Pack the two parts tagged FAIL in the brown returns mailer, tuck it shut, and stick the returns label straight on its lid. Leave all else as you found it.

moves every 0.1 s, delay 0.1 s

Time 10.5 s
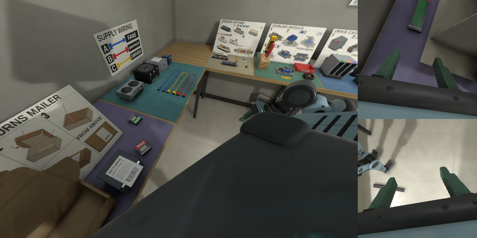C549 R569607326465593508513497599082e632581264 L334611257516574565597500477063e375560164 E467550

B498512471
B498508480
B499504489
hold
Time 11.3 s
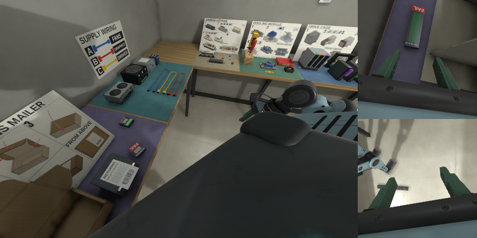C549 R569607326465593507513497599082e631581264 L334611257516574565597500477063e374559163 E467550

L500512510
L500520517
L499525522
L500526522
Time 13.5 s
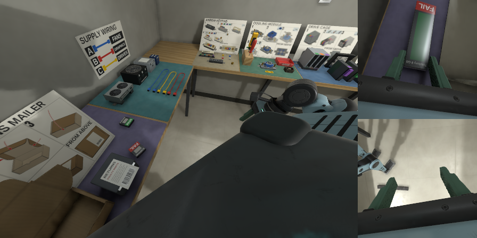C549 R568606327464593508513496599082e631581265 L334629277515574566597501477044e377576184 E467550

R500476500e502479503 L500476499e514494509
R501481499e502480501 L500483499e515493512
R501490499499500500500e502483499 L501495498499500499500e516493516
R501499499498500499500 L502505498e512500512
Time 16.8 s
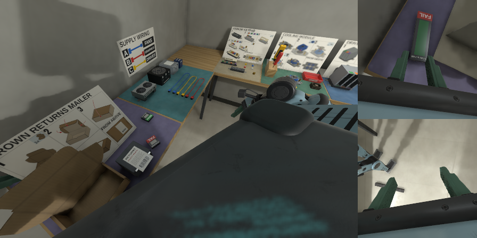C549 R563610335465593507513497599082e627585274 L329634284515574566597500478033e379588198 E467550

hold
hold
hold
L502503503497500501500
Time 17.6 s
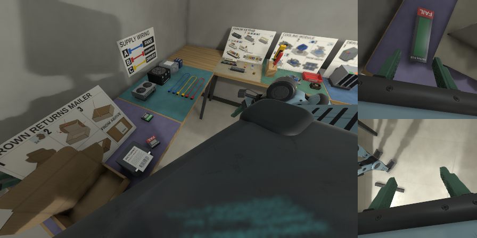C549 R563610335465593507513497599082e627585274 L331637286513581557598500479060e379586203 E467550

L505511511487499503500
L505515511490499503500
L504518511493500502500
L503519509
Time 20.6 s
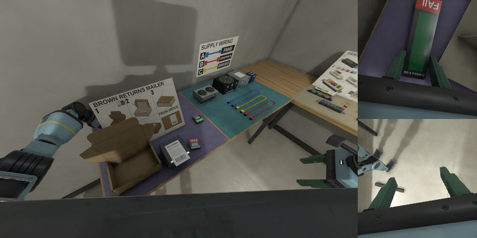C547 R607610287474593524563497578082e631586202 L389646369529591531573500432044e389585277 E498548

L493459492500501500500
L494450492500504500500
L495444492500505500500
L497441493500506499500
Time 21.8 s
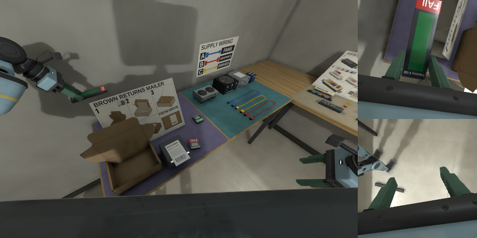C547 R607611287474593524563497578082e631586202 L390580357534591525558501419044e375564275 E498548

L548490471499502499500e489502485
L552499470
L553501470500501499500
L553502470500501499500
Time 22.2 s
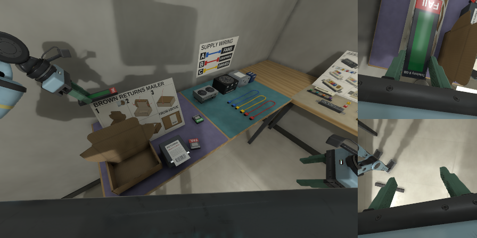C547 R607610287474593524563497578082e631586202 L413576344534591524556501417044e371566269 E498548

L553501470
L553501470499501499500
L554502470
L554502470500501499500e511503512
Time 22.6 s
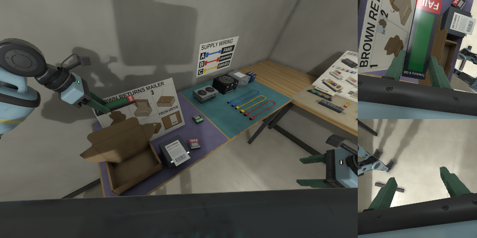C547 R607610287474593524563497578082e631586202 L436576331535591524555500417044e374570271 E498548

L552503470e509497513
L546509469500501499500e509501510
L538519469
L522533471500501499500
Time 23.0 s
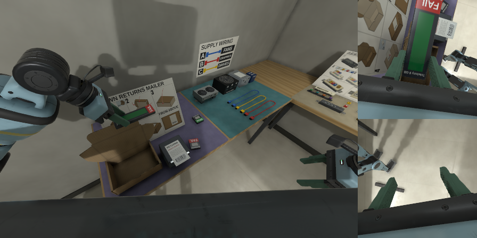C547 R607610287474593524563497578082e631586202 L453579319535591524554501416044e377570274 E498548

L506545474
L492550477
L485552479
L483553481
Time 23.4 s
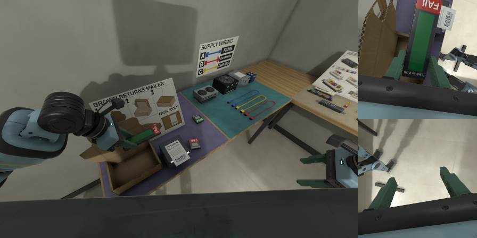C547 R607610287474593524563497578082e631586202 L454601307536590523554500416044e371579260 E498548

L483553482
L485547483
L487540486e490502470
L490529490e494502479
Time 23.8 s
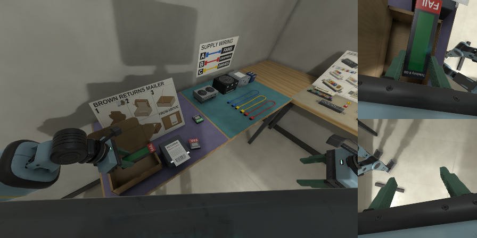C547 R607610287474593524563497578082e631586202 L448620301536590523554500416044e366580247 E498548

L494519493e497500487
L497508497
hold
L500501500
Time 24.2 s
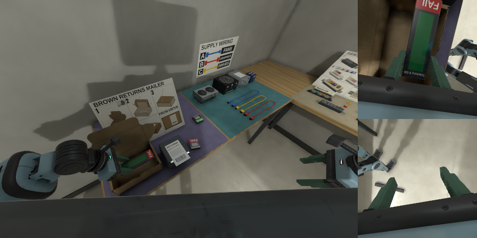C547 R607610287474593524563497578082e631586202 L446627298536590523554500416044e364581240 E498548

hold
L500501500
L500506500
L500513499
L500522499
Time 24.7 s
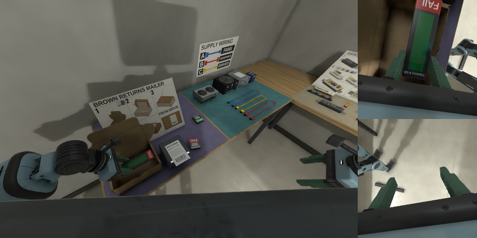C547 R607610287474593524563497578082e631586202 L446629298536591523553500415044e364582240 E498548

L500528500
L500530500
L500528500
L500521500
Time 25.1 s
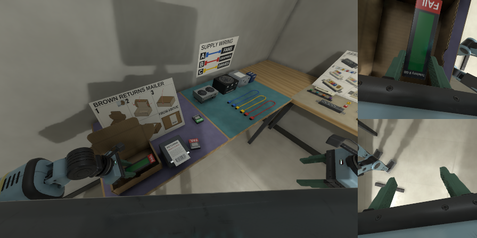C547 R607610287474593524563497578082e631586202 L446641298536591523553500415044e366586238 E498548

L500516499
L500512500
L500509500500500500510
L500505500500500500508
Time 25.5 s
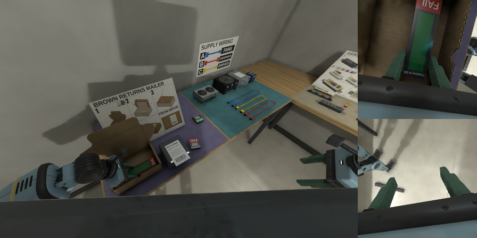C547 R607610287474593524563497578082e631586202 L446647298536591523553500415044e367588237 E498548

hold
hold
L500499500
L500493500
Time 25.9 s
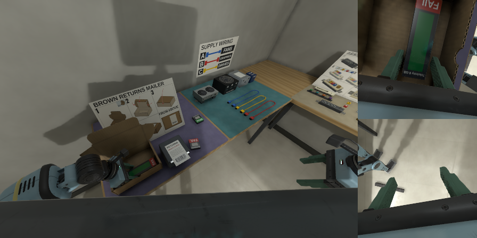C547 R607610287474593524563497578082e631586202 L446649298536591523553500415052e367588237 E498548

L500485501
L500476500
L499469500
L500465500
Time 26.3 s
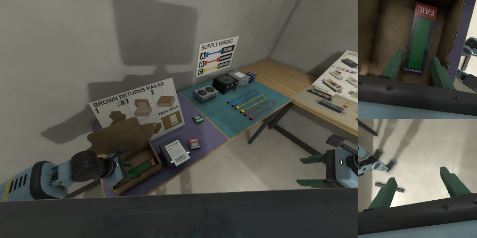C547 R607610287474593524563497578082e631586202 L446639298536591523553501415052e365585238 E498548

L500465500
L500472500
L500481500
L500492500
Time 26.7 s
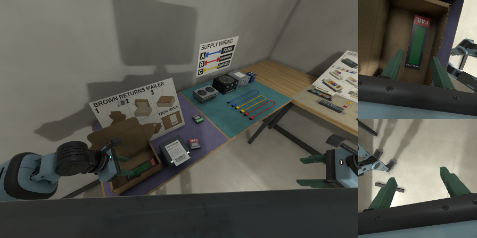C547 R607610287474593524563497578082e631586202 L446627298536591523554500416052e364581240 E498548

hold
L500500500
hold
B500500501
B500500509
B500500524
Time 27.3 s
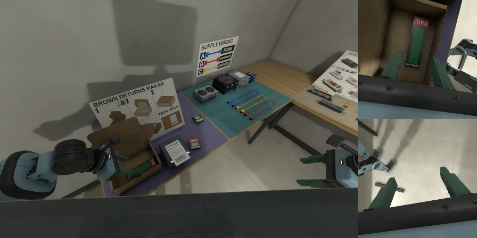C547 R607610287474593524563497578082e631586202 L446626298536590523553500416052e364580240 E498548

B500500542
B500500555
B500500564
B500500567
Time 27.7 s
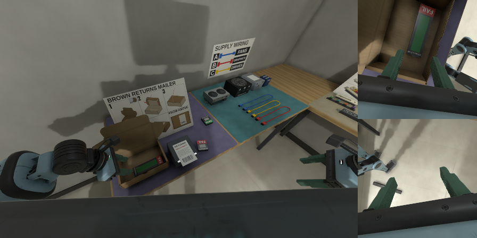C547 R607610287474593524563497578082e631586205 L446626298536591523554500416052e363580237 E498548

B500500565
B500500557
B500500545
B500500529
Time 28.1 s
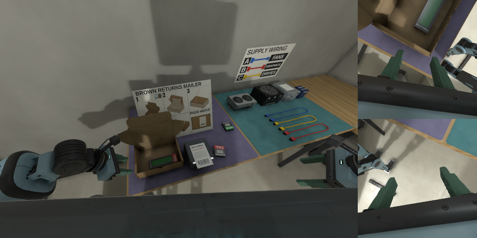C547 R607610287474593524563497578082e631586202 L446626298536590523553500415052e364580240 E498548

B500500512
hold
hold
hold
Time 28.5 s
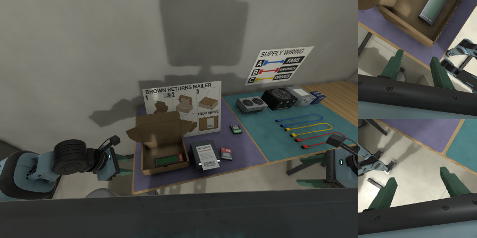C547 R607610287474593524563497578082e631586202 L446626298536590523553500416052e364580240 E498548

hold
R496502504500498500500
R491505509499496499500
R485509515499494499500
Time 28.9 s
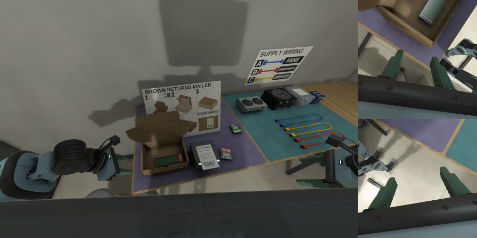C547 R606611288473593524561497579082e632585204 L446626298536590523553500416052e364580241 E498548

R481511520499492498500
R475513525499489498500
R472515528499488498500
R476513524499490498500e517470540
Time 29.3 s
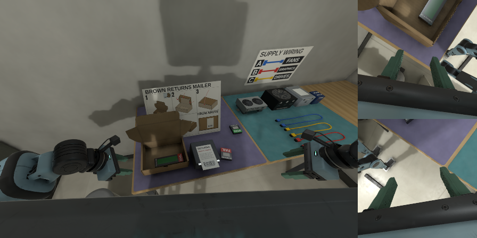C547 R598615296473594519551498586082e637580214 L446626298536591523553500416052e364580241 E498548

R482510518499492499500e513470533
R485508514499494500500
R487507514500494499500e501492526
R487509516500494499500e492518524
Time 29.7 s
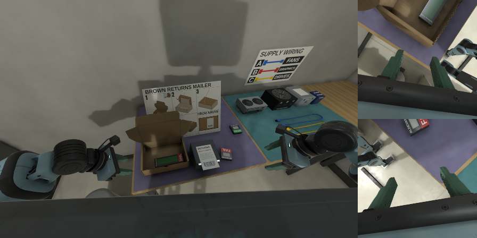C547 R589621305473595513539499592082e643567233 L446626298536591523554501416052e364580240 E498548

R482511519499492499500e482541525
R478512521499491499500e477544530
R477511522499491499500e479530532
R479512521499491498500e481521531
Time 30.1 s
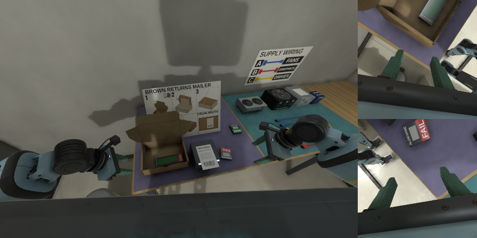C547 R582625312473596509529499596082e636580242 L446626298536591523553501416052e364581241 E498548

R483509517499492498500
R488508511499495499500
R494504507500497500500
hold
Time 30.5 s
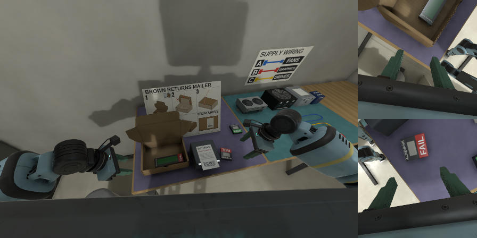C547 R574629319475597504517500599082e629588253 L446626298536591523553500416052e364580240 E498548

R499500500
hold
hold
R496504501
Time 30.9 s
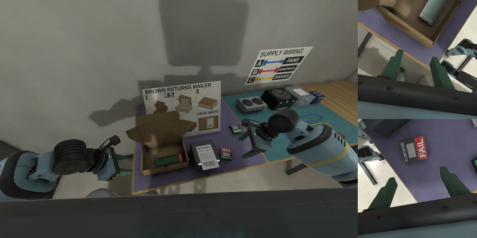C547 R573629320474597504516500599082e628588253 L446626298536590523553500416052e364580240 E498548

R490510502
R483518503
R477526504
R476530503
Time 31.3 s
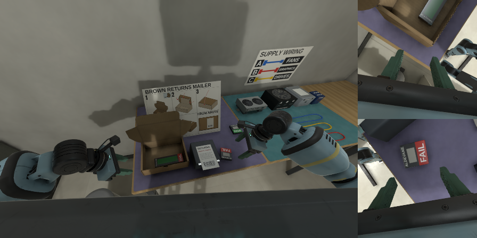C547 R569634320474597504516500599082e625591254 L446626298536591523553500416052e364580240 E498548

R481530503
R488526502
R493522501
R496514500
